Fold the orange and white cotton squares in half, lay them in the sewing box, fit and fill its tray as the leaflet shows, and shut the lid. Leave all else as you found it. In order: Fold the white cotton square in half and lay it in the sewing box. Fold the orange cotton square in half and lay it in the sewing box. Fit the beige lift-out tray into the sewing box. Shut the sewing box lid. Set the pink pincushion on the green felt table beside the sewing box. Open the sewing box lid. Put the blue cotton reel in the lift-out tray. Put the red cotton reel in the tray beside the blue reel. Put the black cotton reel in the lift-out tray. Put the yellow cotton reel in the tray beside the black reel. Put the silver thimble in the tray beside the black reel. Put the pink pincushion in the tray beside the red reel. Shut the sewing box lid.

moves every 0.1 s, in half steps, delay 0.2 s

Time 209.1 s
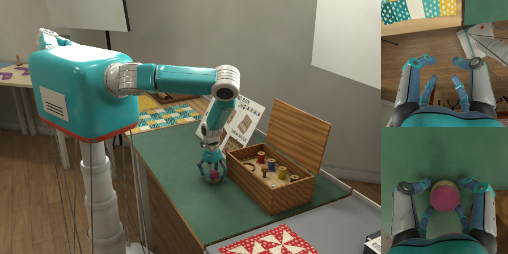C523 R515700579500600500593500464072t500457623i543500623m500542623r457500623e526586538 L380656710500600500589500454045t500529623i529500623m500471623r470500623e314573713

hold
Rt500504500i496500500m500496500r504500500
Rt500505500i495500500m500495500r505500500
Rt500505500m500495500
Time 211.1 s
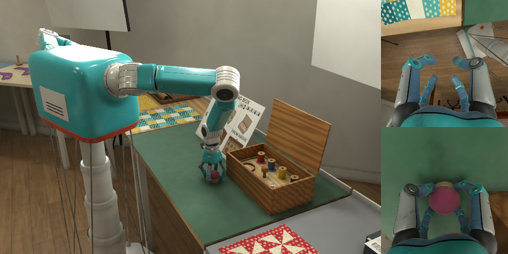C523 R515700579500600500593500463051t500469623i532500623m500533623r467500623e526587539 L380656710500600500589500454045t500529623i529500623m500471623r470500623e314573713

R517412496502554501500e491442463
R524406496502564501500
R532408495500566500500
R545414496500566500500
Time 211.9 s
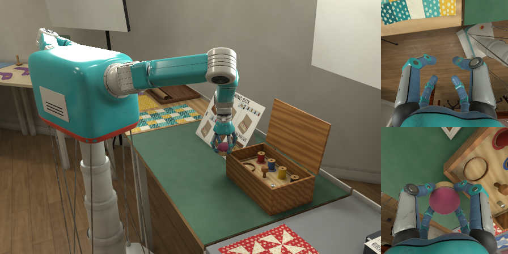C523 R529666578500600501535501406051t500469623i532500623m500533623r467500623e521567522 L380656710500600500589500454045t500529623i529500623m500471623r470500623e314573713

R567510500500548500500
R560532499500548500500e514520533
R552548498500550500500e515526539
R539554494500548500500
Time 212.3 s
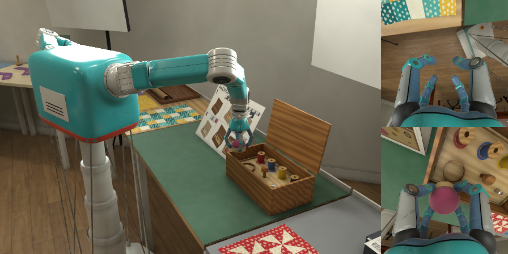C523 R544665578500600501498501400051t500469623i532500623m500533623r467500623e521567524 L380656710500600500589500454045t500529623i529500623m500471623r470500623e314573713

R525556495500542500500
R512552496501524498500
R504544498
R498524499
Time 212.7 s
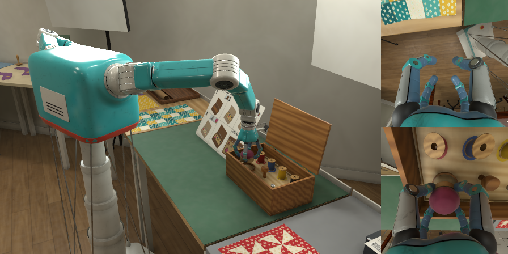C523 R552678578499600500465500406051t500469623i532500623m500533623r467500623e524574531 L380656710500600500589500454045t500529623i529500623m500471623r470500623e314573713

R498506499
hold
hold
R498500499
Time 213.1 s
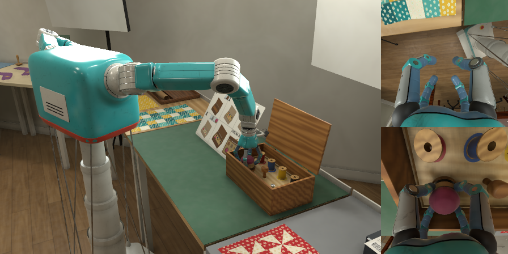C523 R552683578500600501464501407051t500469623i532500623m500533623r467500623e525578533 L380656710500600500589500454045t500529623i529500623m500471623r470500623e314573713

R500504500
R500508500
R500508500
R500508500
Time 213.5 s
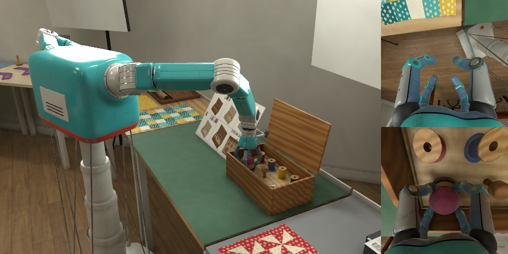C523 R552684578500600501464501407051t500469623i532500623m500533623r467500623e525579534 L380656710500600500589500454045t500529623i529500623m500471623r470500623e314573713

R498508499
R498508499
R498508499
R498508499
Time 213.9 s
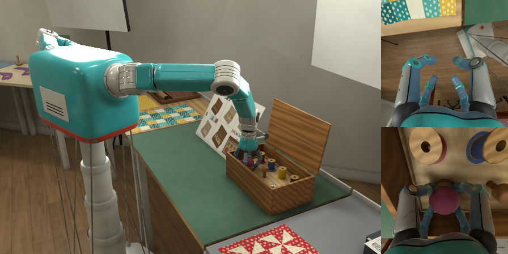C523 R552686578500600501464501407051t500469623i532500623m500533623r467500623e525580535 L380656710500600500589500454045t500529623i529500623m500471623r470500623e314573713

R500498500
hold
hold
R498498499
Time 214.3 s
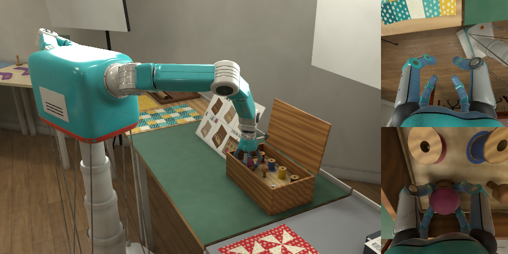C523 R552687578500600501464501407051t500469623i531500622m500533623r467500623e525581535 L380656710500600500589500454045t500529623i529500623m500471623r470500623e314573713

hold
hold
Rt500514495i481500494m499480493r520500493
Rt500506498i492500498m500491498r509500498
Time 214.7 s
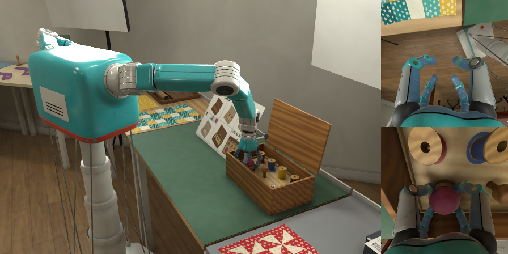C523 R552687578500600501464501407051t500469623i531500622m500533623r467500623e525581535 L380656710500600500589500454045t500529623i529500623m500471623r470500623e314573713

Rt500499500i501500500m500501500r499500500
R499498497t500498500i502500500m500502500r498500500
Rt500497500i502500500m500503500r497500500
Rt500497500i503500500m500504500r496500500
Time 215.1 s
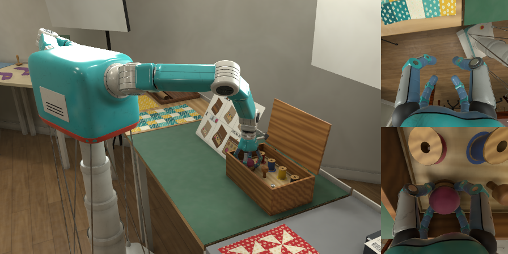C523 R553687578500600501464501407053t500467623i533500623m500534623r466500623e525581535 L380656710500600500589500454045t500529623i529500623m500471623r470500623e314573713

Rt500494500i505500500m500507500r494500500
Rt500496500m500508500
Rm500505500r497500500
Ri502500500m500501500
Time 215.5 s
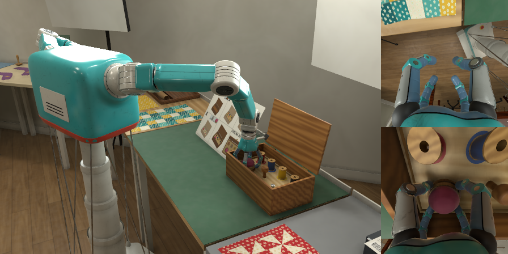C523 R552687577500600501464501407062t500462623i537500623m500538623r462500623e525581535 L380656710500600500589500454045t500529623i529500623m500471623r470500623e314573713

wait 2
R500496500
R500478500
R500452500
R503428502495480497500
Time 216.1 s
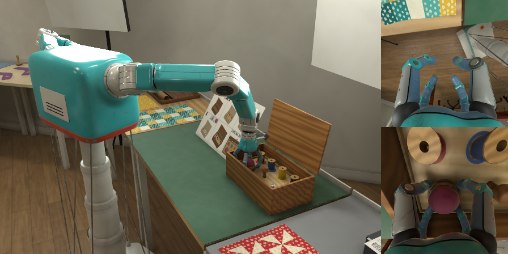C523 R552686578500600501464501407066t500461623i539500623m500540623r460500623e525581535 L380656710500600500589500454045t500529623i529500623m500471623r470500623e314573713

R507412507489454495500
R516402513485438490500
R526398519484432487500
R530398524486428484500
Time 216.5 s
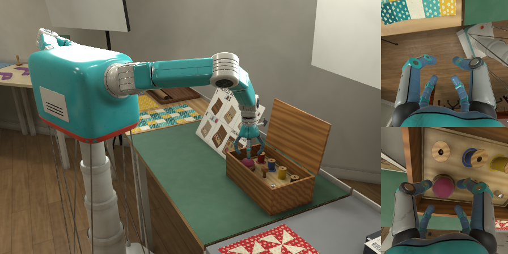C523 R554670579504600496486497401066t500461623i539500623m500540623r460500623e524573531 L380656710500600500589500454045t500529623i529500623m500471623r470500623e314573713

R532400523489428483500e491458496
R535400523490428482500
R536402526493430481500
R544408531497428479500
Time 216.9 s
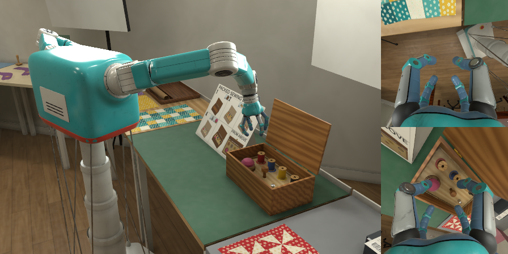C523 R562648584519598493539486409066t500461623i539500623m500540623r460500623e522564530 L380656710500600500589500454045t500529623i529500623m500471623r470500623e314573713

R556418534500428478500
R568430539500432481500
R576440545502438482500
R573454542503458488500
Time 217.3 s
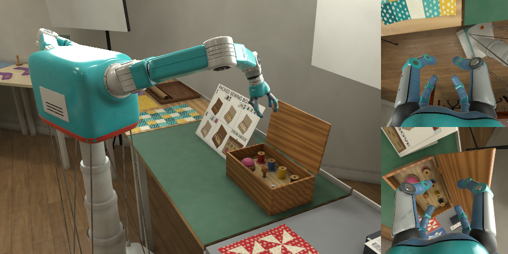C523 R573630591535593507577476441066t500461623i539500623m500540623r460500623e520559527 L380656710500600500589500454045t500529623i529500623m500471623r470500623e314573713

R563468536
R540498523500496500500
R518528512
R503550502501500498500e506514513
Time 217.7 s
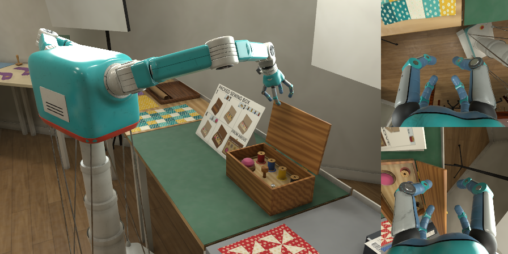C523 R588621600538591517587471461066t500461623i539500623m500540623r460500623e522559534 L380656710500600500589500454045t500529623i529500623m500471623r470500623e314573713

R493560496
R471538486502500497500
R444508473503500495500
R423494464503500495500
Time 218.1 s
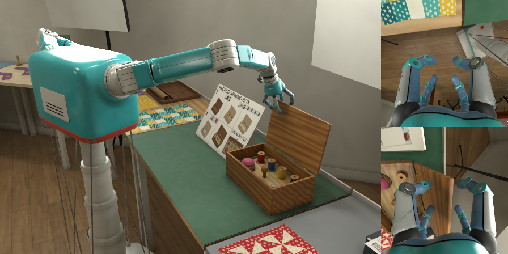C523 R588633601538591517587470461066t500461623i539500623m500540623r460500623e523563538 L380656710500600500589500454045t500529623i529500623m500471623r470500623e314573713

R414498461502500494500
R409512460502500494500
R409526460503500495500
R414542461503500495500
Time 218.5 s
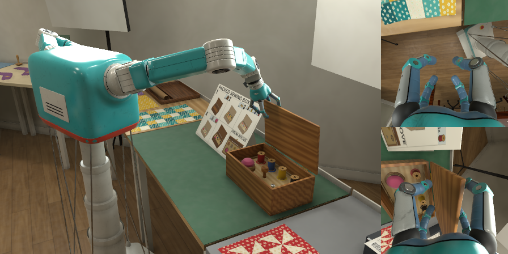C523 R571633593543588519586467461066t500461623i539500623m500540623r460500623e519560524 L380656710500600500589500454045t500529623i529500623m500471623r470500623e314573713

R417554463502500494500
R425566468502500494500
R435574472503500495500
R449568479503500495500e508518505
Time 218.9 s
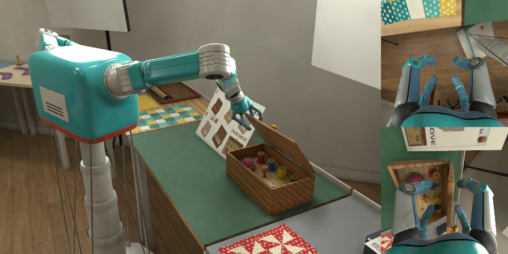C523 R555642586546586520584464460066t500461623i539500623m500540623r460500623e515561513 L380656710500600500589500454045t500529623i529500623m500471623r470500623e314573713

R465554484502500497500
R481530492
R492512497
hold
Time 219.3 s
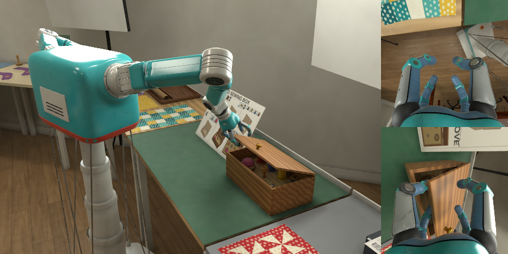C523 R543657581549584522583462459067t500460623i539500623m500540623r460500623e516565513 L380656710500600500589500454045t500529623i529500623m500471623r470500623e314573713

hold
hold
hold
hold
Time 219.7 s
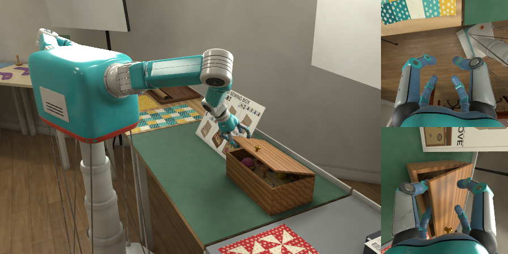C523 R543658581549584522583462459067t500460623i539500623m500540623r460500623e517566514 L380656710500600500589500454045t500529623i529500623m500471623r470500623e314573713

R503496499
hold
hold
hold
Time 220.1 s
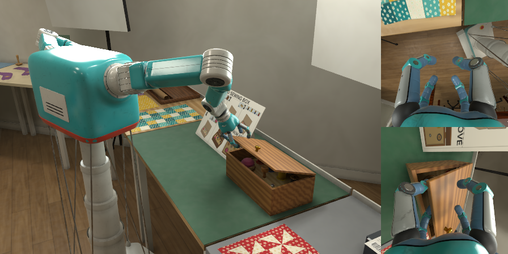C523 R543658581549584522583462459067t500460623i539500623m500540623r460500623e517566513 L380656710500600500589500454045t500529623i529500623m500471623r470500623e314573713

R489518498501500498500
R479538496502498497500
R477544495t500501500
R483536494501500498500
